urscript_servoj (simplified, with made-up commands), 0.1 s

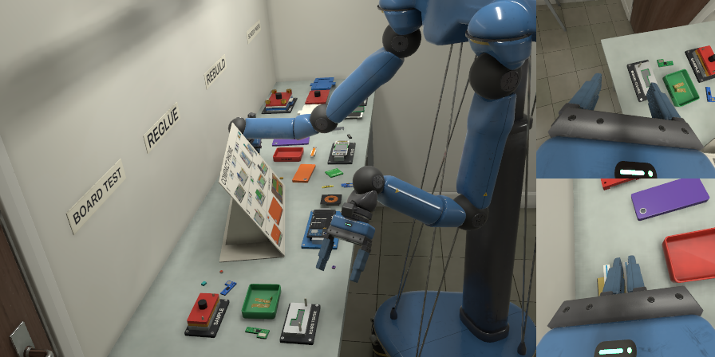R joints 35 39 51 -45 -87 -93, 472 -676 40, -36 -61 -71, -87 50 1, 12. L joints -2 2 125 -25 -88 -151, 534 296 141, 58 41 -71, 58 -82 0, 80. Torso joints 635. Base. Camera 899 1255 937, -21 -86 -46, -95 29 -12
right: servoj([0.6036, 0.6741, 0.8903, -0.7788, -1.5156, -1.6264])
right: rq_move(223)
left: servoj([-0.0321, 0.0319, 2.1837, -0.4404, -1.5443, -2.6349])
left: rq_move(38)
set_torso([0.635])
set_base([0.000, 0.000, 0.0000])

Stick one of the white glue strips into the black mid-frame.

right: rq_move(229)
set_base([0.000, 0.000, 0.0002])
